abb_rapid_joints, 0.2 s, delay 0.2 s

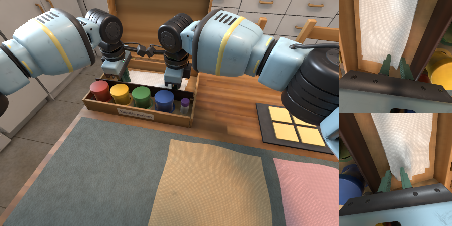R joints 126 4 -93 57 85 -84 -24, 659 -22 31, 13 -2 -99, 97 -21 13, 24. L joints 124 20 -87 59 84 -83 -63, 699 163 31, 14 -3 -99, -97 21 -14, 24. Torso joints 261. Base. Head 0 50. Camera 235 0 407, 64 0 -77, 0 -100 0
T_ROB_R: MoveAbsJ [126.2,3.8,-92.7,56.8,84.8,-84.4,-24.1], vmax, fine, tool0;
T_ROB_R: g_MoveTo 24.0;
T_ROB_L: MoveAbsJ [123.6,20.1,-87.3,58.7,83.8,-83.2,-63.4], vmax, fine, tool0;
T_ROB_L: g_MoveTo 24.0;
Set_torso [261.0];
Set_base [0.0,0.0,0.0];
Set_head [0.1,49.9];

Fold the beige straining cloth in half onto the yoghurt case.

T_ROB_R: MoveAbsJ [129.3,4.9,-91.2,60.5,84.5,-87.1,-21.9], vmax, fine, tool0;
T_ROB_R: g_MoveTo 28.0;
T_ROB_L: MoveAbsJ [126.2,21.7,-85.6,62.1,83.8,-85.4,-62.1], vmax, fine, tool0;
T_ROB_L: g_MoveTo 28.0;
